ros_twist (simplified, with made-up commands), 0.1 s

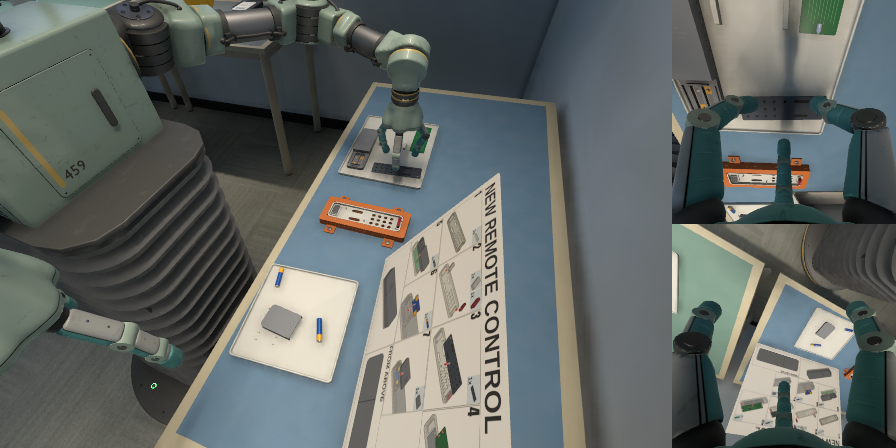R 374 -253 293, 0 0 -100, 0 100 0, 142, tips 0 -82 147, 71 41 147, -71 41 147. L 489 449 53, 0 0 -100, 80 59 0, 66, tips 0 42 147, 36 -21 146, -35 -20 146. Base. Camera 647 -253 598, -30 59 -75, 92 39 -6

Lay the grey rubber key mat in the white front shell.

right_twist: {linear: {x: 0.000, y: 0.000, z: 0.000}, angular: {x: 0.00, y: 0.00, z: 0.00}}
right_gripper: {position: 0.142}
right_thumb: {thumb_x: 0.000, thumb_y: 0.000, thumb_z: 0.000}
right_index: {index_x: 0.000, index_y: 0.000, index_z: 0.000}
right_middle: {middle_x: 0.000, middle_y: 0.000, middle_z: 0.000}
left_twist: {linear: {x: -0.009, y: 0.000, z: -0.047}, angular: {x: 0.00, y: 0.00, z: 0.04}}
left_gripper: {position: 0.066}
left_thumb: {thumb_x: 0.000, thumb_y: 0.000, thumb_z: 0.000}
left_index: {index_x: 0.000, index_y: 0.000, index_z: 0.000}
left_middle: {middle_x: 0.000, middle_y: 0.000, middle_z: 0.000}
cmd_vel: {linear: {x: 0.000, y: 0.000}, angular: {z: 0.00}}
